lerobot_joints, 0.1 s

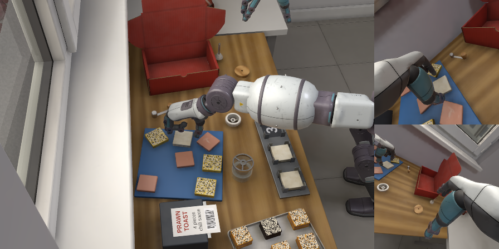R joints 152 19 -78 100 80 -100 79, 685 106 250, 0 0 -100, 100 0 0, 119, tips 21 -14 152, 30 130 154, 6 130 155. L joints -13 129 40 76 108 -44 16, 920 488 58, 3 0 -100, -100 1 -3, 44, tips 21 -13 153, 21 -102 154, 9 -54 93. Torso joints 268. Base. Camera 767 1375 1182, 10 -63 -77, -99 -14 -1
{"right_j1.pos": 151.9, "right_j2.pos": 19.2, "right_j3.pos": -77.6, "right_j4.pos": 100.1, "right_j5.pos": 80.3, "right_j6.pos": -100.2, "right_j7.pos": 78.8, "right_grip.pos": 100, "right_thumb_x.pos": 21.3, "right_thumb_y.pos": -13.6, "right_thumb_z.pos": 151.9, "right_index_x.pos": 30.0, "right_index_y.pos": 129.6, "right_index_z.pos": 153.6, "right_middle_x.pos": 5.7, "right_middle_y.pos": 130.2, "right_middle_z.pos": 154.5, "left_j1.pos": -12.7, "left_j2.pos": 129.1, "left_j3.pos": 39.9, "left_j4.pos": 75.7, "left_j5.pos": 107.9, "left_j6.pos": -43.7, "left_j7.pos": 15.9, "left_grip.pos": 37, "left_thumb_x.pos": 21.4, "left_thumb_y.pos": -13.4, "left_thumb_z.pos": 152.7, "left_index_x.pos": 21.4, "left_index_y.pos": -101.6, "left_index_z.pos": 154.2, "left_middle_x.pos": 8.6, "left_middle_y.pos": -53.9, "left_middle_z.pos": 92.7, "t1.pos": 268.2, "forward.pos": 0.0, "left.pos": 0.0, "turn_left.pos": 0.0}

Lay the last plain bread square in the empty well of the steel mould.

{"right_j1.pos": 151.8, "right_j2.pos": 19.2, "right_j3.pos": -77.6, "right_j4.pos": 100.1, "right_j5.pos": 80.3, "right_j6.pos": -100.1, "right_j7.pos": 78.8, "right_grip.pos": 100, "right_thumb_x.pos": 21.2, "right_thumb_y.pos": -13.5, "right_thumb_z.pos": 151.9, "right_index_x.pos": 30.0, "right_index_y.pos": 129.5, "right_index_z.pos": 153.6, "right_middle_x.pos": 5.7, "right_middle_y.pos": 130.2, "right_middle_z.pos": 154.5, "left_j1.pos": -12.7, "left_j2.pos": 129.0, "left_j3.pos": 39.7, "left_j4.pos": 75.9, "left_j5.pos": 107.6, "left_j6.pos": -43.3, "left_j7.pos": 16.2, "left_grip.pos": 37, "left_thumb_x.pos": 21.4, "left_thumb_y.pos": -14.3, "left_thumb_z.pos": 152.7, "left_index_x.pos": 21.4, "left_index_y.pos": -101.5, "left_index_z.pos": 154.2, "left_middle_x.pos": 8.6, "left_middle_y.pos": -54.0, "left_middle_z.pos": 92.8, "t1.pos": 268.3, "forward.pos": 0.0, "left.pos": 0.0, "turn_left.pos": 0.0}
